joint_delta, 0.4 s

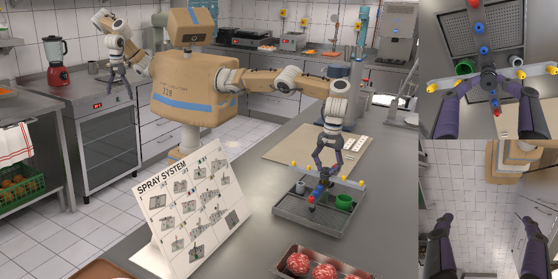R joints 150 27 -109 120 -71 50 93, 289 -192 289, 0 0 -100, 0 100 0, 126, tips 0 -74 146, 0 74 147. L joints -45 116 -71 31 72 60 -109, 203 765 152, 1 0 -100, -14 -99 0, 25, tips 0 22 146, 0 -20 146. Torso joints 550. Base. Camera 1406 1065 774, -76 -51 -40, -56 83 1

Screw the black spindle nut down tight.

L504498497500500506497505t500504500i500497500 B500500500
